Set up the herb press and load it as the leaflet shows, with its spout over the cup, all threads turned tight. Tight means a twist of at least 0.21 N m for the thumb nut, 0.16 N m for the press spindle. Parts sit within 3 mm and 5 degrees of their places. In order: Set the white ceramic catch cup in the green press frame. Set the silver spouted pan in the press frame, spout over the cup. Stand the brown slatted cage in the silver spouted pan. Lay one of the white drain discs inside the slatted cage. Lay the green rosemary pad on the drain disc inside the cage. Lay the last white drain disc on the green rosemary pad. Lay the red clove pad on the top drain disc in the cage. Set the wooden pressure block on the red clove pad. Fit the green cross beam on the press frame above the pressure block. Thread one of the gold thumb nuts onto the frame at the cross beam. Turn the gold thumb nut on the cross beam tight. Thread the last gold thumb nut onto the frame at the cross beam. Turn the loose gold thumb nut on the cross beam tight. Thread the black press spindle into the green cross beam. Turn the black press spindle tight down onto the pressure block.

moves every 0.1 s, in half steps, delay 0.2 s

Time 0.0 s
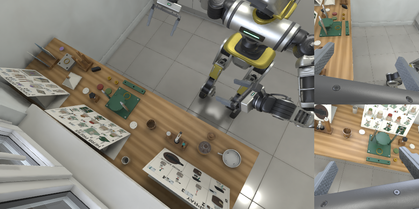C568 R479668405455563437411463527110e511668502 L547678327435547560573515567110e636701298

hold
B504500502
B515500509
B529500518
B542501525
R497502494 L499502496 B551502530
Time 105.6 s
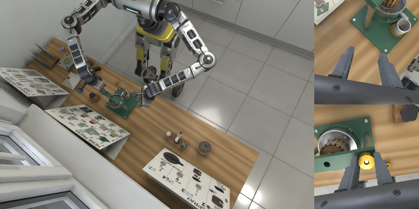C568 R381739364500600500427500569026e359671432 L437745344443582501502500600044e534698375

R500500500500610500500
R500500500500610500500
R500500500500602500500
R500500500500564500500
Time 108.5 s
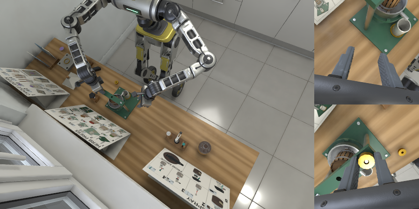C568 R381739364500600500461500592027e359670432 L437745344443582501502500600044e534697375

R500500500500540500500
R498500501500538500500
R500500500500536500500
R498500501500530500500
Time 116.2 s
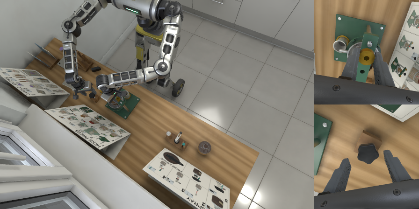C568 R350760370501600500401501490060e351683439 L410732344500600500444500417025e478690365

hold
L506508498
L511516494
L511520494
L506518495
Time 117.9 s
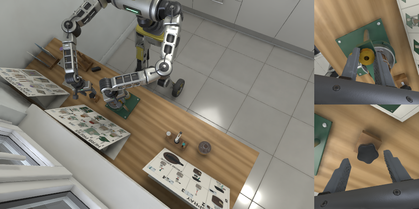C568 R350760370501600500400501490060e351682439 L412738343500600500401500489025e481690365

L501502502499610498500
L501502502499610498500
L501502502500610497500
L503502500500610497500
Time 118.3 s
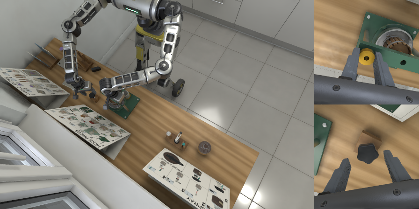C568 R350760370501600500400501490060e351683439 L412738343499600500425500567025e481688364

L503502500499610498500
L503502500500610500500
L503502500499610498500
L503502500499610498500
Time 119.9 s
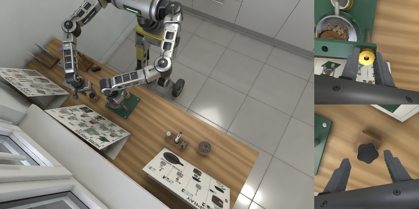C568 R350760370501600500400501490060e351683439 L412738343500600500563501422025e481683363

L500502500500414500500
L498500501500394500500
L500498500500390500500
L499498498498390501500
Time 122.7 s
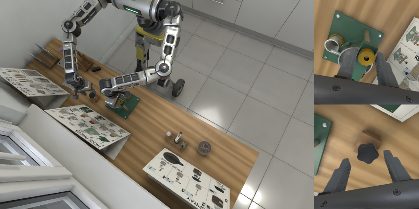C568 R350760370501600500400501490060e351683439 L412738343500600500477500403027e479694366

hold
L500500500500546500490
L500500500500594500500
L500500500500610500500
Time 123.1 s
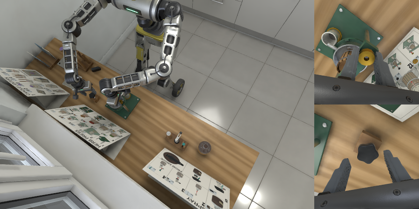C568 R350760370501600500400501490060e351683439 L412738343500600500477500403027e480693366

L500500500500608500500
L500500500500608500500
L501500502500610500500
L501500502500610500500
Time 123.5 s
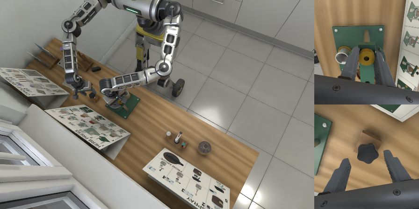C568 R350760370501600500400501490060e351683439 L412738343500600500413500450026e480691365

L501500502500610500500
L501500502502610499500
L501500502502610499500
L501500502500610500500
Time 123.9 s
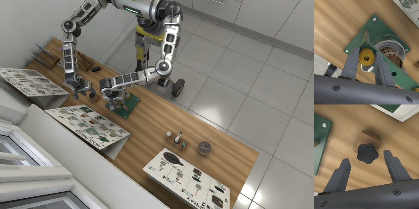C568 R350760370501600500400501490060e351683439 L412738343500600500409500541026e481689364

L501500502500610500500
L503500500502610499500
L503500500500610497500
L503500500499610498500
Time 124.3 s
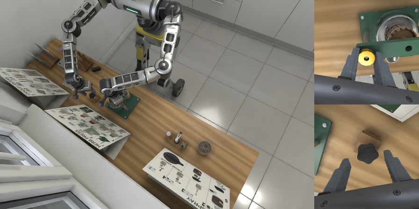C568 R350760370501600500400501490060e351683439 L411738343499600500460500592026e481687364

L503500500500610500500
L503500500500608500500
L503500500499608498500
L503500500499610498500
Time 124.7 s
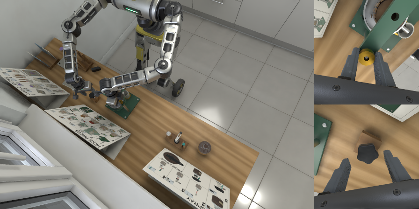C568 R350760370501600500400501490060e351683439 L411739343499600500541500591026e481686364

L502500499502610499500
L502500499502610499500
L502500499500610500500
L502500499499610498500
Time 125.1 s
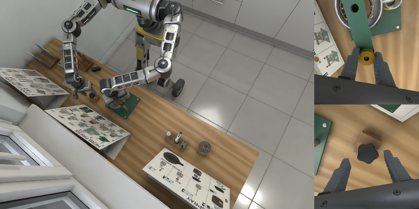C568 R350760370501600500400501490060e351683439 L412739343500600500595500531026e481684364

L502500499499610498500
L502500499500610500500
L502500499500602500500
L502500499499564498500
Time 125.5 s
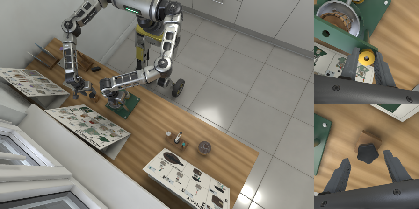C568 R350760370501600500400501490060e351683439 L412739343500600500587500450026e481683363

L500500500500516500510
L500500500500458500500
L500500500499412498500
L500502500499394498500
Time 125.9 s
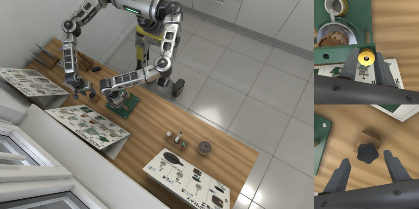C568 R350760370501600500400501490060e351683439 L412739343499600500566501425036e481683363

L500502500500392500500
L500500500498390501500
L498498501498390501500
L498498501500390500500
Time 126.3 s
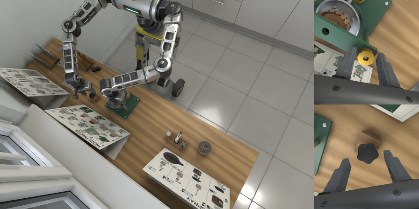C568 R350760370501600500400501490060e351683439 L412739343500600500600500495036e481684363

L500500500500390500500
L500502500500392500500
L500500500498392501500e501512502
L500500500498390501500
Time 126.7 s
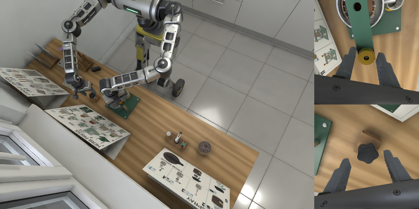C568 R350760370501600500400501490060e351683439 L412739343500600500571500571036e481685364

L500500500500390500500
L500500500500390500500
L500500500500390500500
L500500500498392501500
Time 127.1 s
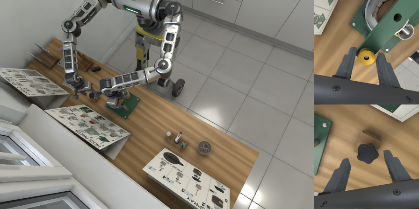C568 R350760370501600500400501490060e351683439 L412739343500600500485500599036e481687364

L500500500498392501500
L500500500500390500500
L500500500500390500500
L500500500500390500500
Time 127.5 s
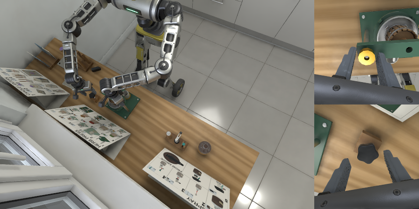C568 R350760370501600500400501490060e351683439 L412739343500600500423500564036e481689364

L500500500500390500500
L500500500500390500500
L500500500500392500500
L500500500500392500500
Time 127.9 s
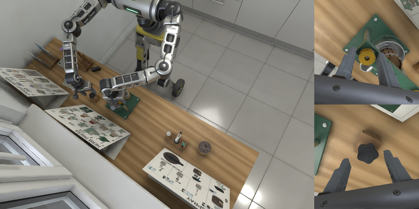C568 R350760370501600500400501490060e351683439 L412739343500600500401500485036e480690365

L500500500500390500500e496516505
L500500500500390500500
L500500500500398500482
L500502500499436498500
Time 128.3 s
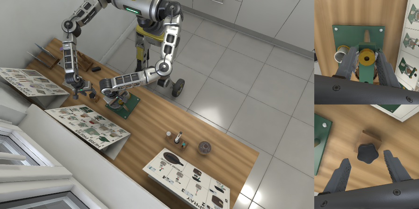C568 R350759370501600500400501490060e351682439 L412739343500600500453500412036e480693366

L500500500499476498500
hold
hold
L500500500500548500500
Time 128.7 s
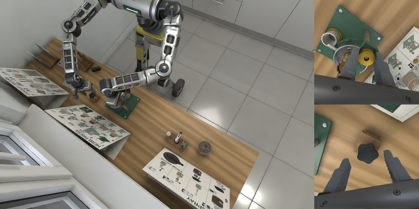C568 R350760370501600500400501490060e351683439 L412739343501600500481500402027e479694366

L500500500500594500500
L500500500500608500500
L500500500500608500500
L500500500500610500500
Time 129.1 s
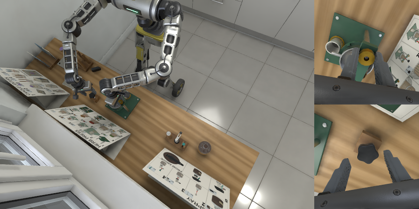C568 R350760370501600500400501490060e351683439 L412739343500600500440500420027e480692365

L501500502500610500500
L501500502500610500500
L501500502502610499500
L501500502502610499500
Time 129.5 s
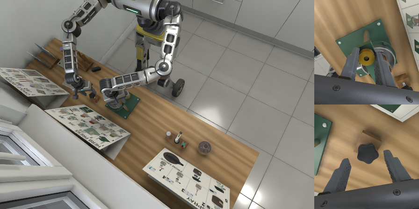C568 R350760370501600500400501490060e351683439 L412739343500600500400500491027e481690365

L501500502502610499500
L501500502502610499500
L501500502500608500500
L503500500500608500500
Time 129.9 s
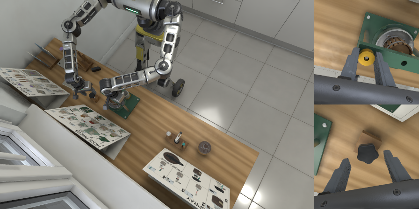C568 R350760370501600500400501490060e351683439 L411739343500600500426500568027e481688364

L503500500500610497500
L503500500500610497500
L503500500500610500500
L503500500500610500500
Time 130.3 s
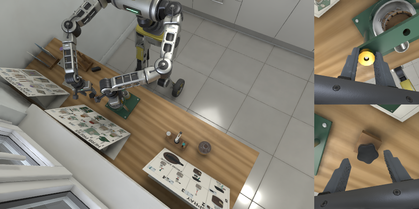C568 R350760370501600500400501490060e351683439 L411739343500600500501500600027e481686364

L503500500499610498500
L503500500499610498500
L502500499502610499500
L502500499502610499500
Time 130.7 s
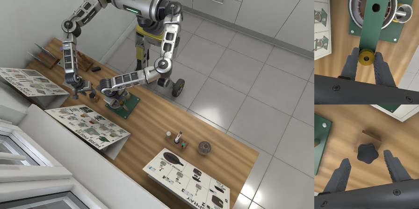C568 R350760370501600500400501490060e351683439 L411739343500600500575500566027e481685364

L502500499499608498500
L502500499499608498500
L502500499500610500500
L502500499500610500500
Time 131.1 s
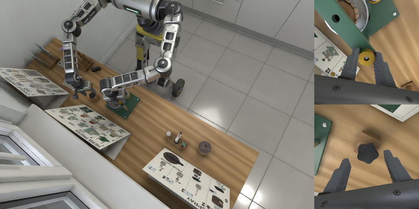C568 R350760370501600500400501490060e351683439 L412739343500600500599500489027e481684363

L502500499500602500500
L502500499500564500500
L500500500500516500510
L500500500500460500509
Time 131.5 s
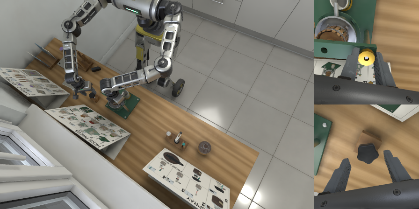C568 R350760370501600500400501490060e351683439 L412739343500600500564500423027e481683363

L500500500500414500500
L500502500500394500500
L500502500500390500500
L500500500500390500500
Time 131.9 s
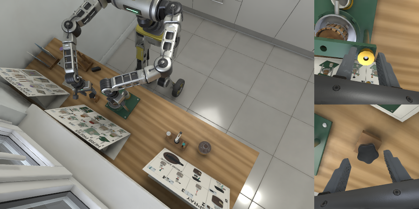C568 R350760370501600500400501490060e351683439 L412739343500600500593500463036e481684363

L498498501500390500500
L498500501500390500500
L500500500500390500500
L500500500500392500500e498510501
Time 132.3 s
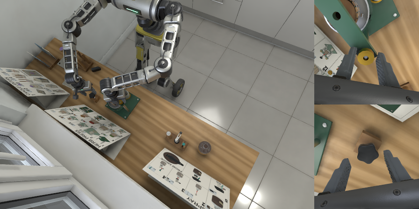C568 R350760370501600500400501490060e351683439 L412739343500600500594500535036e481684364

L500500500498392501500
L500500500498390501500
L500500500500390500500
L500500500500390500500
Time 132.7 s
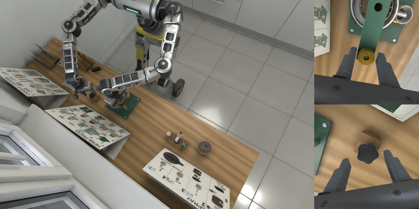C568 R350760370501600500400501490060e351683439 L412739343500600500527500596036e481686364

L500500500500390500500
L500500500500392500500
L500500500500392500500
L500500500500390500500
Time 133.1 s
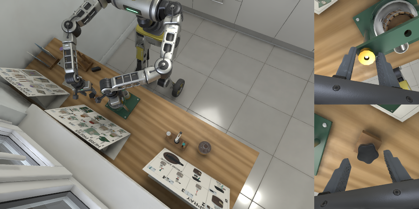C568 R350760370501600500400501490060e351683439 L412739343500600500456500590036e481688364

L500500500500390500500
L500500500498390501500
L500500500500390500500
L500500500500390500500e495514504
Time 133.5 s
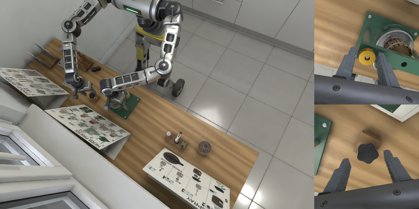C568 R350760370501600500400501490060e351683439 L412739343500600500404500527036e481689364

L500500500500392500500
L500502500500392500500
L500500500500390500500
L500500500500390500500
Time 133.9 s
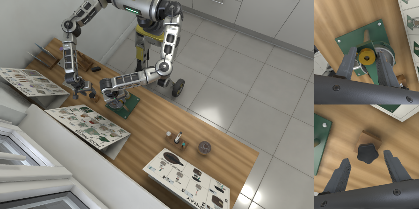C568 R350760370501600500400501490060e351683439 L412739343500600500415500447036e480692365

L500500500500398500483
L500500500500436500500
L500500500500476500500
hold
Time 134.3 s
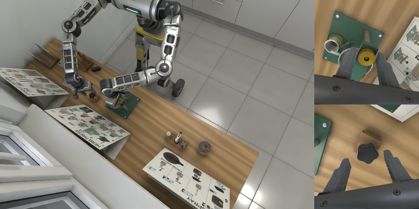C568 R350760370501600500400501490060e351683439 L412739343500600500476500403036e480694366

hold
hold
hold
hold
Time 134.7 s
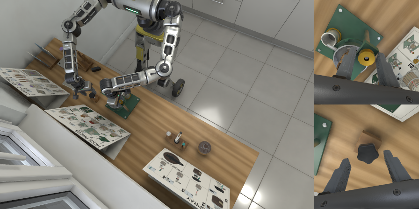C568 R350760370501600500400501490060e351683439 L412739343500600500480500402027e480694366

hold
L500500500500546500500
L500500500500592500490
L500500500500608500500
L500500500500610500500
